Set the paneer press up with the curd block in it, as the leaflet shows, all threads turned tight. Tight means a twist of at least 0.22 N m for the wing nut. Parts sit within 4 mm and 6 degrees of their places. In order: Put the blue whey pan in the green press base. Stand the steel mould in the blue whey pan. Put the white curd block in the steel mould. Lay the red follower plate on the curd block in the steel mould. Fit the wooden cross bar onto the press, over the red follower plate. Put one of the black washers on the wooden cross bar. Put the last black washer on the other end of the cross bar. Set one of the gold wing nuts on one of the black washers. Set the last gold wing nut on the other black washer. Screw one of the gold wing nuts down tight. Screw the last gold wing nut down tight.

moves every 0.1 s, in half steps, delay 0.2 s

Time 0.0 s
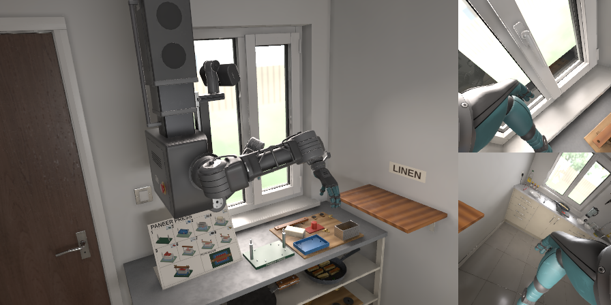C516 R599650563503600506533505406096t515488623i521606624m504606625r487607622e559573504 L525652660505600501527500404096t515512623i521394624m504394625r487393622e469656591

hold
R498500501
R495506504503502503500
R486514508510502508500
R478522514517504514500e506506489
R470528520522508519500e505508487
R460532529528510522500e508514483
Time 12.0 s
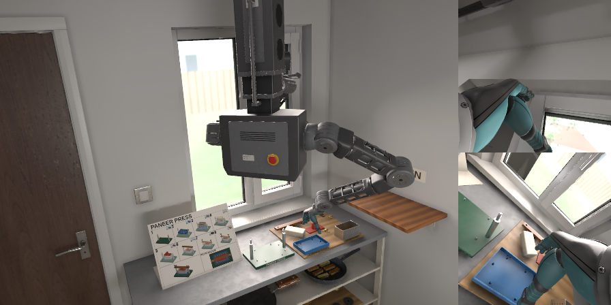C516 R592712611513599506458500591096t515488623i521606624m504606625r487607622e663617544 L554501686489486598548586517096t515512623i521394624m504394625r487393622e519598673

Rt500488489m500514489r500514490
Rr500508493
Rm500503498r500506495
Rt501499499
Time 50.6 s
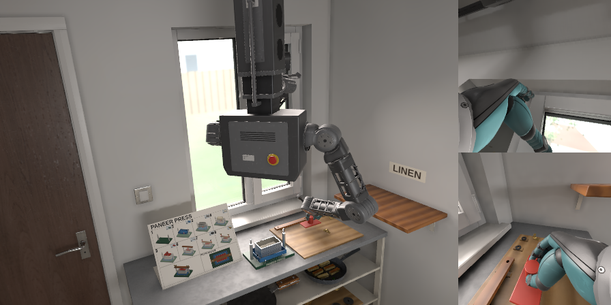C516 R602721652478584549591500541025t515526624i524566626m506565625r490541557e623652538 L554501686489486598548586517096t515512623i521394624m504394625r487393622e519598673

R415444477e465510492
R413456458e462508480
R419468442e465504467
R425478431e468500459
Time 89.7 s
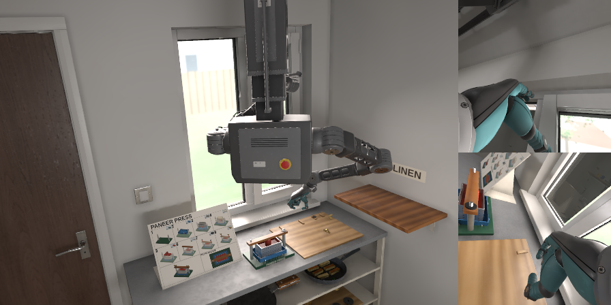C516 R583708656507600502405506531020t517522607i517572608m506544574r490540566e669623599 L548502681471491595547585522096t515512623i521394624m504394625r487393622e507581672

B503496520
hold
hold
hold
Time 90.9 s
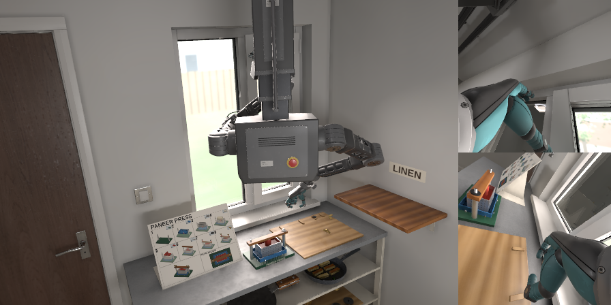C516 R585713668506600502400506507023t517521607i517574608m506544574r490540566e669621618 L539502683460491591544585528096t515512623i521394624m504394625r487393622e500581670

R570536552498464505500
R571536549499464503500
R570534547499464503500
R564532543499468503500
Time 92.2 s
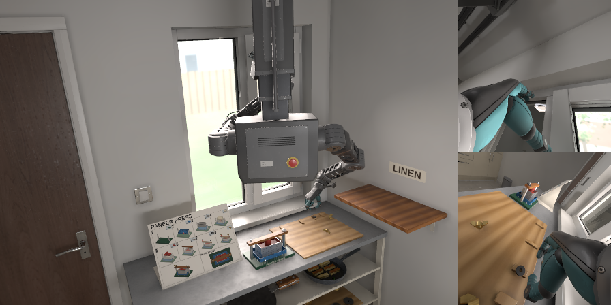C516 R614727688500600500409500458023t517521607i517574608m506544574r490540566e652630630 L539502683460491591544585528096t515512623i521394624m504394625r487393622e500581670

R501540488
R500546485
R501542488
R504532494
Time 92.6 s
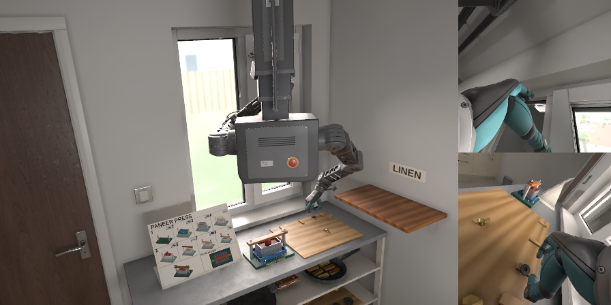C516 R614731687500600500409500458023t517521607i517574608m506544574r490540566e650632630 L539502683460491591544585528096t515512623i521394624m504394625r487393622e500581670

R501520497
R500512500
R500510500
hold
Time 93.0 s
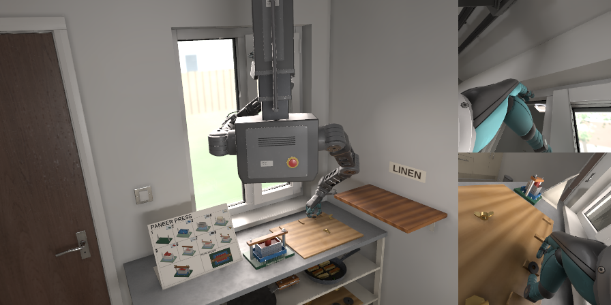C516 R614739685500600500409500458023t517521607i517574608m506544574r490540566e646636630 L539502683459491591544585528096t515512623i521394624m504394625r487393622e500581670

R500502500
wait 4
R501500502
hold
hold
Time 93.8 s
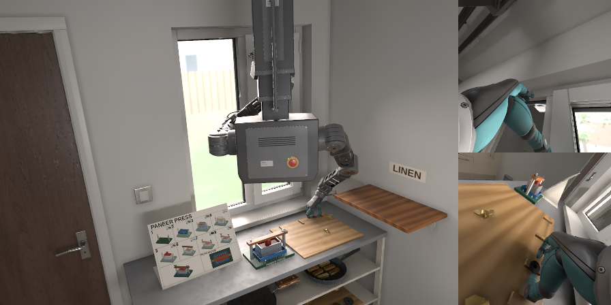C516 R614740685500600500409500458023t517521607i517574608m506544574r490540566e644636630 L539502683460491591544585528096t515512623i521394624m504394625r487393622e500581670

hold
Rt501506500i501494500
Rt501512499i501488500
Ri501488500
Rt500508500i501489500
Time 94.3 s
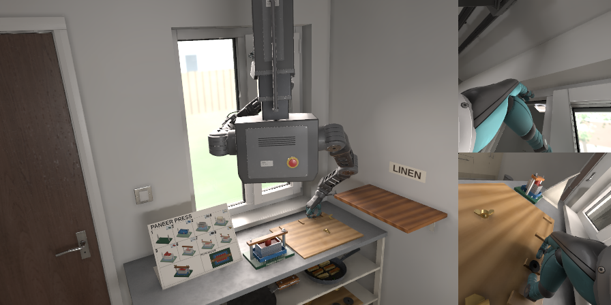C516 R614740685500600500409500458019t517523607i517570608m506544574r490540566e644637631 L539502683460491591544585528096t515512623i521394624m504394625r487393622e500581670

Rt499497500i500499499
Rt500496499i501498498m500500498r500500499
Rt500498498i501498497m500500497r500500497
R500500500t501502499i501497499m500500497
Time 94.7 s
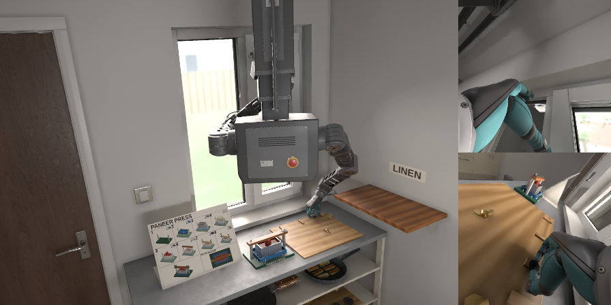C516 R614740685500600500409500458010t517529607i518563609m506544574r490540566e644636631 L539502684460491591544585528096t515512623i521394624m504394625r487393622e500581670

Rm500500497r500500497
Rm500500497r500500497
Rt500502499i500497500m500500497
R500494500r500501498e508490503
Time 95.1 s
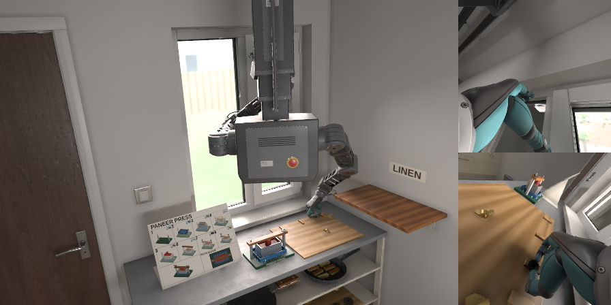C516 R614740685500600500409500458010t518528606i519562607m506544570r490540562e644636631 L539502684460491591544585528096t515512623i521394624m504394625r487393622e500581670

R499488498
R502484499
R500484500
R500478500
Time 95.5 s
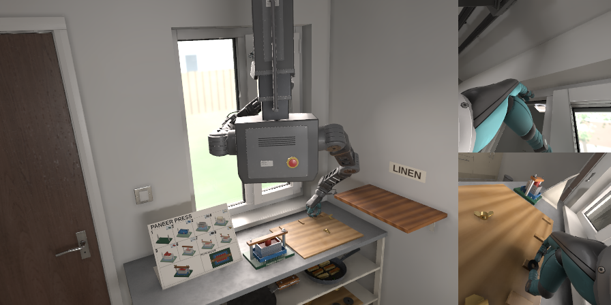C516 R614738685500600500409500458009t518528606i518561608m507544568r490541560e646635631 L539502684460491591544585528096t515512623i521394624m504394625r487393622e500581670

R500476500
R500484500
hold
hold
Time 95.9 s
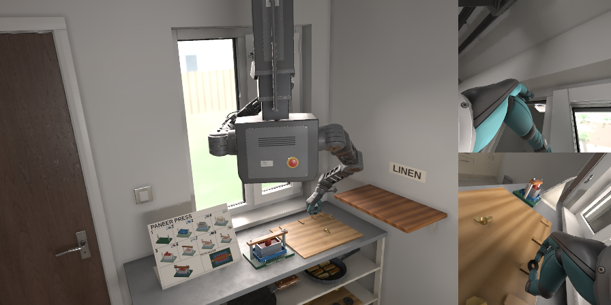C516 R615733685500600500409500458009t518528606i518561608m507544568r490541560e650633630 L539502683460491591544585528096t515512623i521394624m504394625r487393622e500581670

hold
R493480494
R482462484498498501500
R462464465497494503500
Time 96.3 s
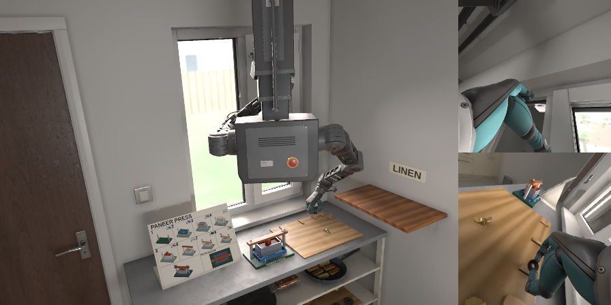C516 R614733685500600500409500458009t518528606i518561608m507544568r490541560e650632630 L539502683460491591544585528096t515512623i521394624m504394625r487393622e500581670

R439476444495490504500
R425484431495488504500e519492485
R422484430495488504500e513494490
R423482432494490507500e509500491
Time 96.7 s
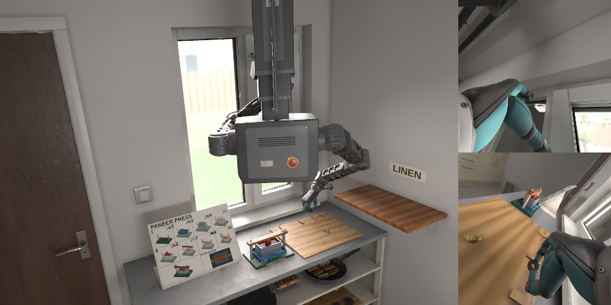C516 R604726676498600498412497453009t518528606i518561608m507544568r490541560e657630626 L539502683460491591544585528096t515512623i521394624m504394625r487393622e500581670

R421484428494490507500e504504494
R421484428494488507500
R420482431494488507500
R420482431494488505500
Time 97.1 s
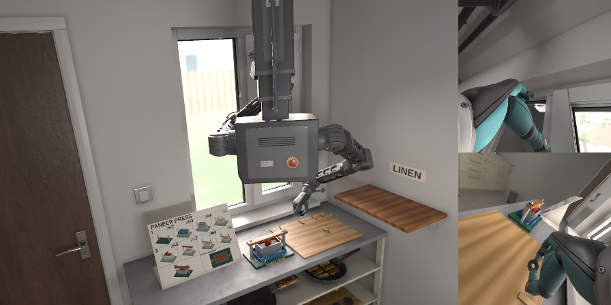C516 R587722660494600494416492446009t518528606i518561608m507544568r490541560e659629624 L539502683459491591544585528096t515512623i521394624m504394625r487393622e500581670

R422482430495488504500
R422484430496488506500
R422484430494488507500e476514511
R420482431494490505500
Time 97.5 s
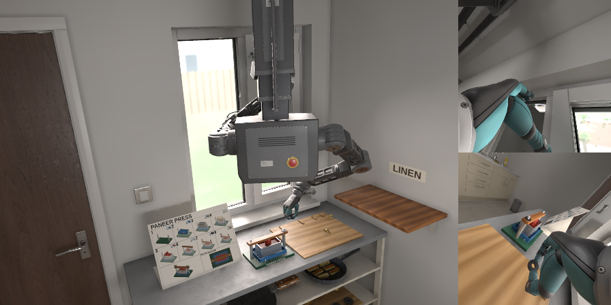C516 R570718645492599490422487439009t518528606i518561608m507544568r490541560e657631624 L539502683459491591544585528096t515512623i521394624m504394625r487393622e500581670

R421482433494490505500
R424484429494488507500
R422484430496488506500
R423482432496490506500e452522515
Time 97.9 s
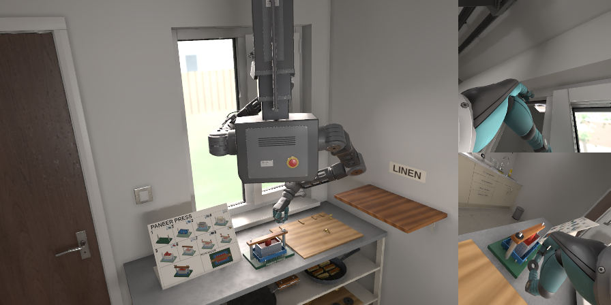C516 R553715630489598485428481434009t518528606i518561608m507544568r490541560e651635626 L539502683459491591544585528096t515512623i521394624m504394625r487393622e500581670

R420482431494488505500
R422484430494488505500
R421484428496490506500
R422482430496490506500
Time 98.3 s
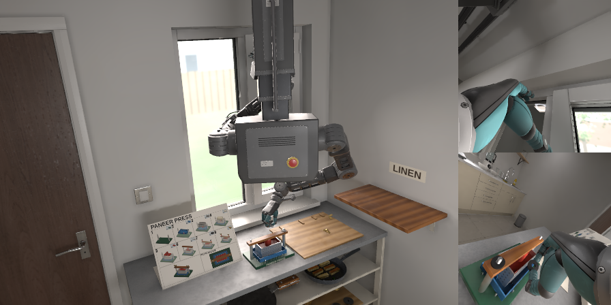C516 R538711616486597481434477429009t518528606i518561608m507544568r490541560e641640629 L539502683459491591544585528096t515512623i521394624m504394625r487393622e500581670

R423482432496488506500
R424484434495488504500e427520505
R430488438495490504500e430516501
R448500453497492503500
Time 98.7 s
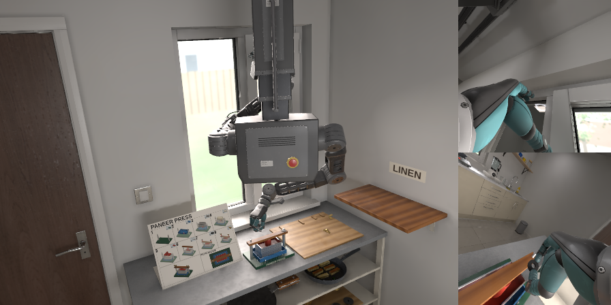C516 R519707599484596476442472424009t518528606i518561608m507544568r490541560e627646630 L539502684459491591544585528096t515512623i521394624m504394625r487393622e500581670

R469512470
R487512486498498501500
hold
hold
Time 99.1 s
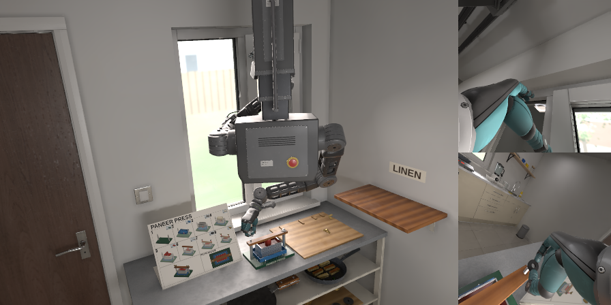C516 R509708590484595474446469421009t518528606i518561608m507544568r490541560e614650629 L539502683459491591544585528096t515512623i521394624m504394625r487393622e500581670

hold
R500504500
R500510500502500499500
R502512499504500498500
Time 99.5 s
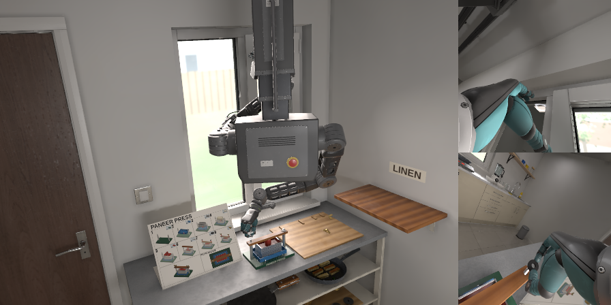C516 R509708590484595473447468421009t518528606i518561608m507544568r490541560e614650629 L539502683460491591544585528096t515512623i521394624m504394625r487393622e500581670

R503510501504500498500
R503508501
R500506500
R499506498
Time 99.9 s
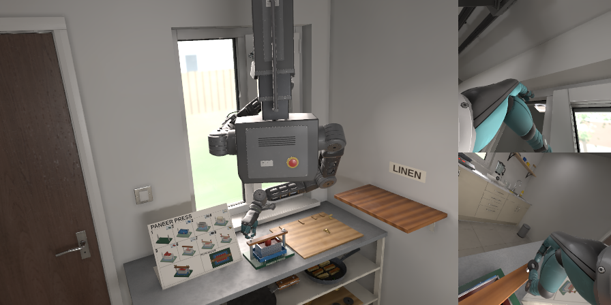C516 R509710590485596475446470421009t518528606i518561608m507544568r490541560e613650628 L539502683460491591544585528096t515512623i521394624m504394625r487393622e500581670

R499506498
R499506498
hold
R498502496501500497500
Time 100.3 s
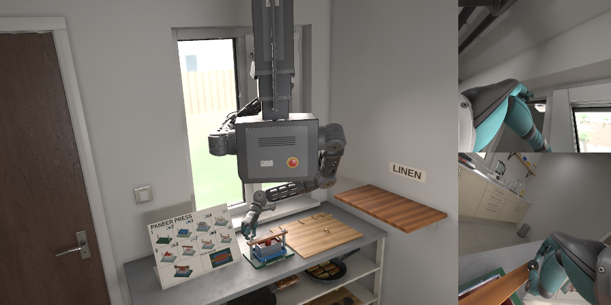C516 R509712590485596475446471421009t518528606i518561608m507544568r490541560e613651628 L539502683459491591544585528096t515512623i521394624m504394625r487393622e500581670

R498502496505500496500
R496502495510500493500
R497502497517500490500
R497502499522500486500
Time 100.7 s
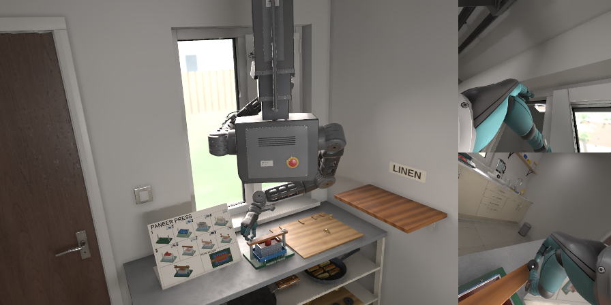C516 R509712589486596476446473420009t518528606i518561608m507544568r490541560e612650628 L539502683460491591544585528096t515512623i521394624m504394625r487393622e500581670

R499502498525500482500
R499504498527500481500
R500506500526500484500
R500506500516500491500
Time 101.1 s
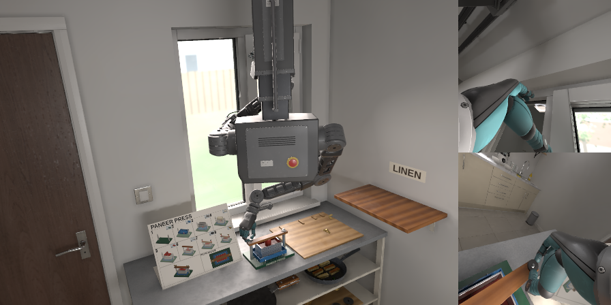C516 R509713589496600491444491418009t518528606i518561608m507544568r490541560e607648632 L539502683459491591544585528096t515512623i521394624m504394625r487393622e500581670

R501504502506500495500
R503506503t501500500i500498499
hold
R503504501
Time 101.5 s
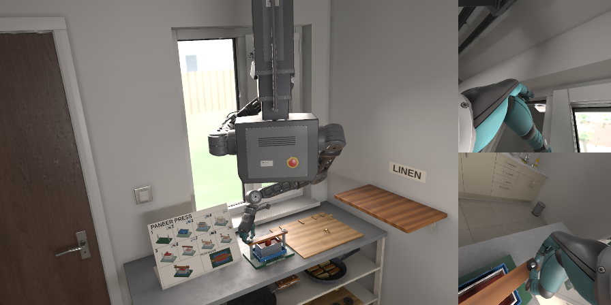C516 R509714590504600504444505418008t518529606i518561608m507544568r490541560e602646634 L539502683459491591544585528096t515512623i521394624m504394625r487393622e500581670

hold
Rt500501500
Rt500503499i501496499m500500499
Rt500502499i500497499r500500499
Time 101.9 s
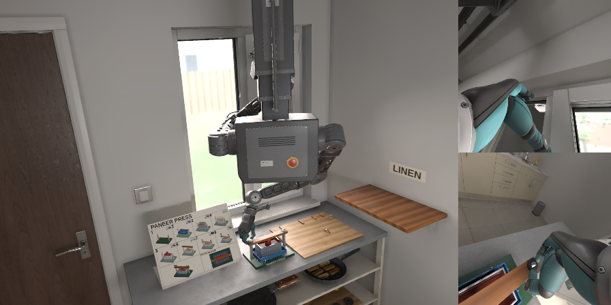C516 R509715590505600504444506418009t518529606i518561608m507544568r490541560e602646633 L539502683460491591544585528096t515512623i521394624m504394625r487393622e500581670

Rt500500499i500499500r500500499
Rt500498500i500501500m500500501r500500501
Rt500495501i500503500r500500501
Rt499494501i499505500
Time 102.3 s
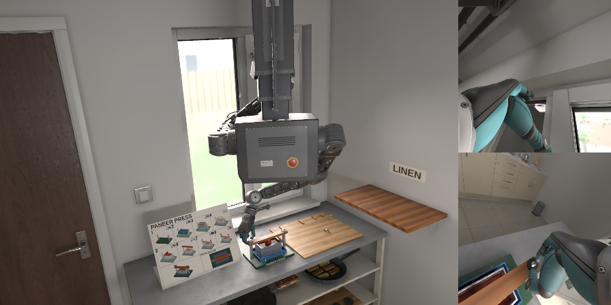C516 R509715590505600504444506418008t518529606i518562608m507544567r490541559e602646633 L539502683460491591544585528096t515512623i521394624m504394625r487393622e500581670

Rt499495500i499510499m500500503r500499503
Ri499510500m500500505r500499504
Rt499499500i499508500m500500505r500499505
Ri499502500
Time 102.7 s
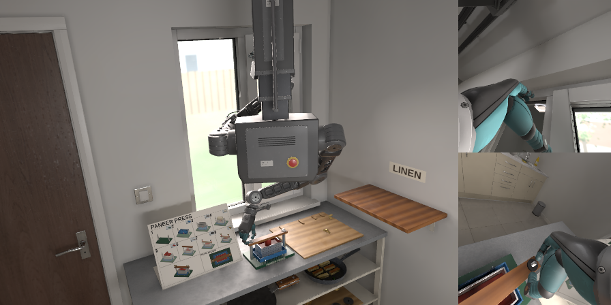C516 R509715590505600504444506418018t518523606i517570607m507544569r490541561e602646633 L539502683460491591544585528096t515512623i521394624m504394625r487393622e500581670

Ri500498500m500500502
Rr500500501
hold
hold
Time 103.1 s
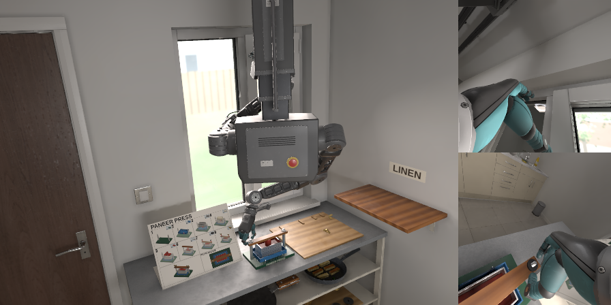C516 R509715590505600504444506418021t517523606i517573607m506544574r490540565e602646633 L539502683460491591544585528096t515512623i521394624m504394625r487393622e500581670

R501478502 L509494487502498499500e499476498
R508456507498500501500e512482521 L518490476503496501500e500456496
R529446526496500502500 L521488473503494501500e499446494
R553450544495500502500 L518488476503494501500e501452493
R571468560492500501500 L510492484e502472495
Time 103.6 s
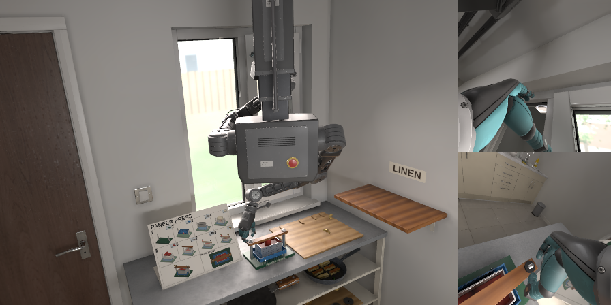C516 R510710590504600503444505417020t517523607i517572607m506544574r490540566e603645635 L541500681458490590543585530096t515512623i521394624m504394625r487393622e500576669

R582488568490500502500 Le501490497
R585496571488500503500
R587498570488500503500 L500500500
R585498571490500502500
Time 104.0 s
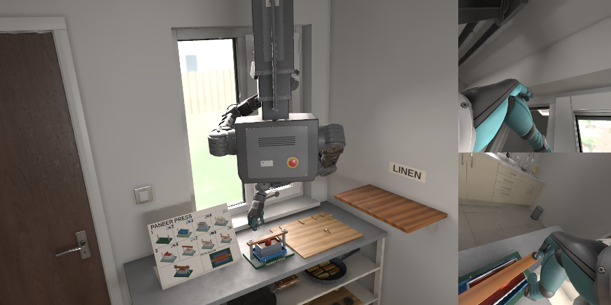C516 R524703602502600498444500417020t517523607i517572607m506544574r490540566e620638640 L543499678456489589542585532096t515512623i521394624m504394625r487393622e500570668

R584498569490498502500
R582498568490498502500
R576498564492500501500
R561498551494500501500
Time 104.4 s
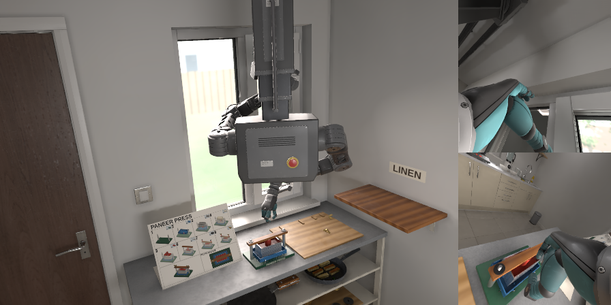C516 R542702617500599490444491417020t517523607i517572607m506544574r490540566e639632638 L543499677456489589542585532096t515512623i521394624m504394625r487393622e500570668

R543498536494500501500
R522500519
hold
hold
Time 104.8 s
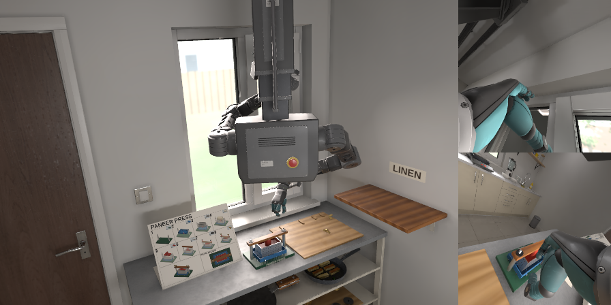C516 R555702627498599485445487418020t517523607i517572607m506544574r490540566e648629635 L543499678456489589542585532096t515512623i521394624m504394625r487393622e500570668

hold
B500500501
B501498509
B504493524
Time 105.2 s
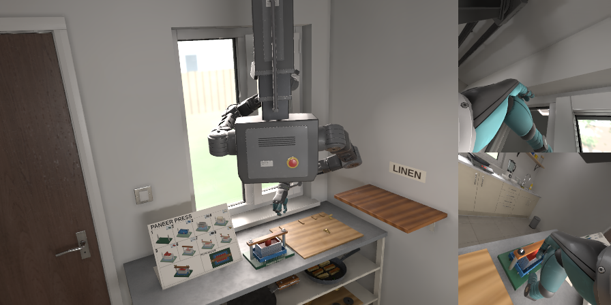C516 R556702629498599484444486418020t517523607i517572607m506544574r490540566e648628635 L543499678456489589542585532096t515512623i521394624m504394625r487393622e500570668

B506488541
B508484555
B509482564
B509481566
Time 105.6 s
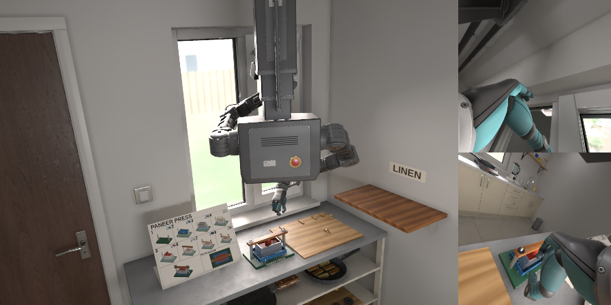C516 R556702630499599484450486415020t517523607i517572607m506544574r490540566e647628643 L539499678450489586540585534096t515512623i521394624m504394625r487393622e497570666

B507481563
B505483556
B504487544
B502492528
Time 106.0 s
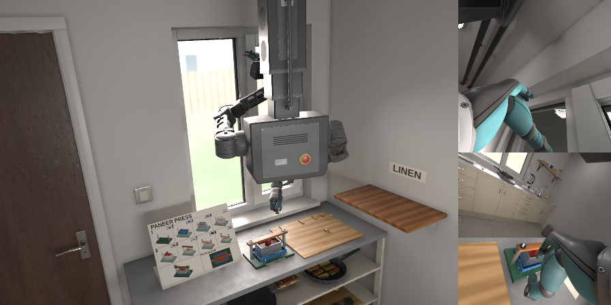C516 R553702635502599484467486407020t517523607i517572607m506544574r490540566e640628664 L527499679435489575533585541096t515512623i521394624m504394625r487393622e488570659

hold
hold
hold
hold
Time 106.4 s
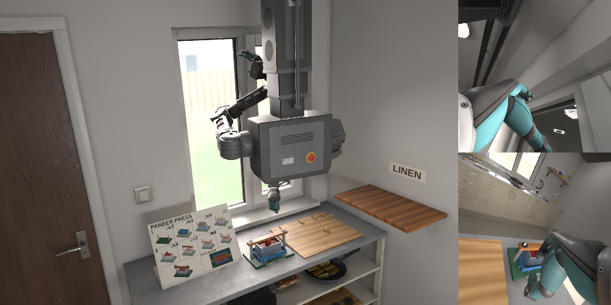C516 R552702636504599484476486404020t517523607i517572607m506544574r490540566e636628674 L522499678428489568529585544096t515512623i521394624m504394625r487393622e485570654

hold
R518506511t499493501i499507501
R541512523t499492501
R564518535
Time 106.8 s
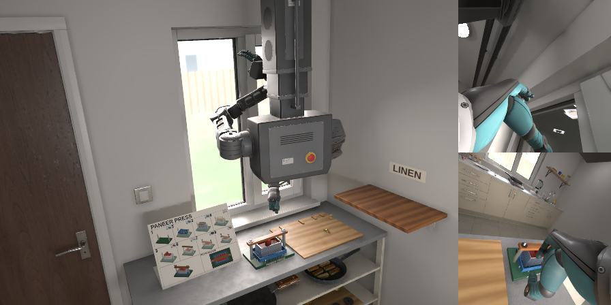C516 R552702636504599484476486404020t517523607i517572607m506544574r490540566e636628673 L522499678428489569529585544096t515512623i521394624m504394625r487393622e485570654

R578522541498500501500
R588526548497500499500
R591528551e554478484
R589528552e548478485
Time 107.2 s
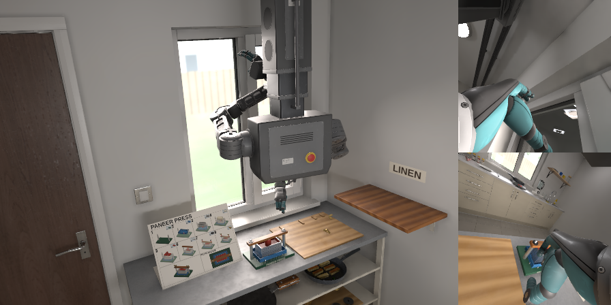C516 R564705643503599484476485404031t516515608i516579608m506544574r490540566e646626671 L522499678428489569529585544096t515512623i521394624m504394625r487393622e485570654

R590528553498500501500e544480485
R591528551
R591528551
R591528551
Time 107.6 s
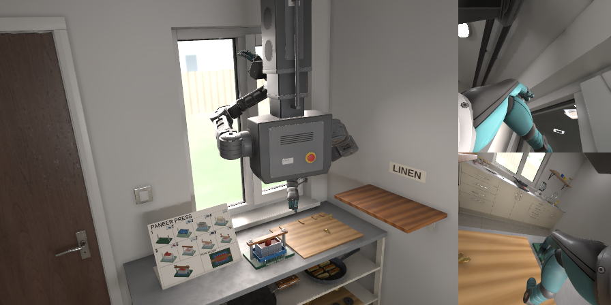C516 R581711653504598483476484404031t516515608i516579608m506544574r490540566e657622667 L522499678428489569529585544096t515512623i521394624m504394625r487393622e485570654

R591528551499498498500
R591526551
R591526551497500499500e509494496
R591528551e504496498
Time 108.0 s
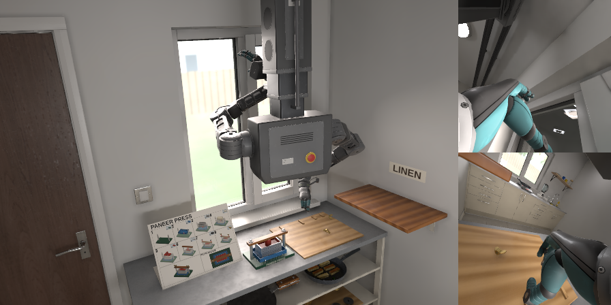C516 R603717665504598482476483404031t516515608i516579608m506544574r490540566e663620663 L522499678428489569529585544096t515512623i521394624m504394625r487393622e485570654

R589528552e498502501
R586526549
R580524545
R563518537500500500500
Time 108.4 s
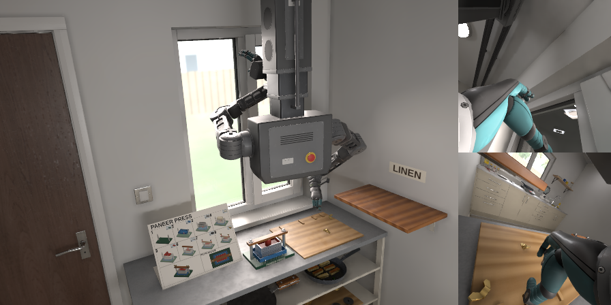C516 R623723676504598480476481405031t516515608i516579608m506544574r490540566e665620662 L522499678428489569529585544096t515512623i521394624m504394625r487393622e485570654

R545514526
R524508513
R508502503499498498500
hold
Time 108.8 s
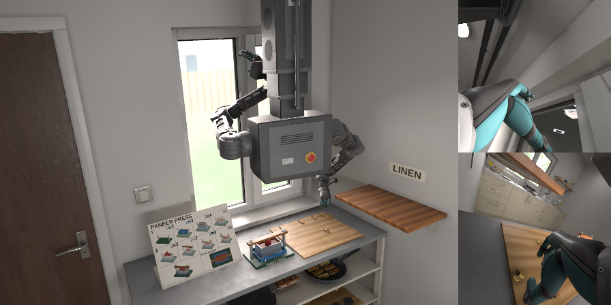C516 R636727684503598480476481405031t516515608i516579608m506544574r490540566e662622663 L522499678428489569529585544096t515512623i521394624m504394625r487393622e485570654

hold
hold
hold
R499500498506502499500
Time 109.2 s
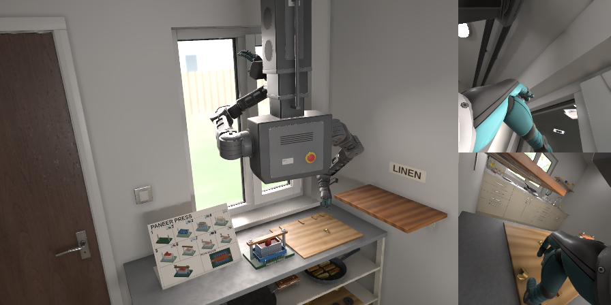C516 R638728685504598479476481405031t516515608i516579608m506544574r490540566e662622663 L522499678428489569529585544096t515512623i521394624m504394625r487393622e485570654

R498502495512506497500
R499502492519508494500
R496502491523508492500
R495502489526510490500
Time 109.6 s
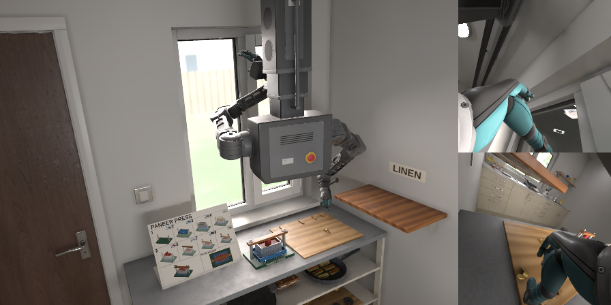C516 R638728684505599484474485405031t516515608i516579608m506544574r490540566e664621662 L522499678428489569529585544096t515512623i521394624m504394625r487393622e485570654

R494502487529512491500
R494502487527510492500
R495502489523508492500e521478488
R494502492517508494500
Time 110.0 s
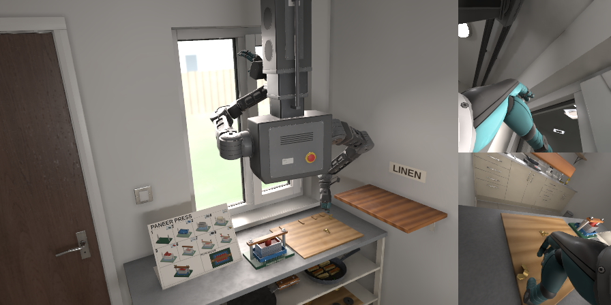C516 R637729683512599505466508406031t516515608i516579608m506544574r490540566e672616657 L522499678428489569529585544096t515512623i521394624m504394625r487393622e485570654

R496500495514506496500
hold
hold
hold
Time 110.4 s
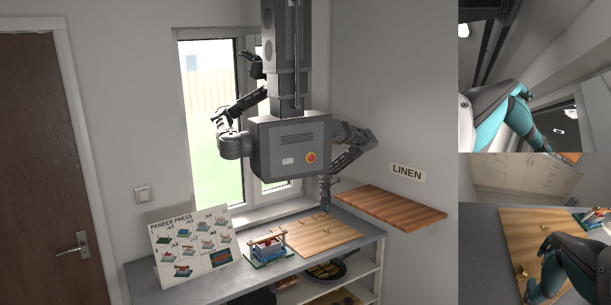C516 R636729682516597516462521410031t516515608i516579608m506544574r490540566e676612655 L522499678428489569529585544096t515512623i521394624m504394625r487393622e485570654

R512518501500498500500
R521538503
R521544503500496500500
R518538505
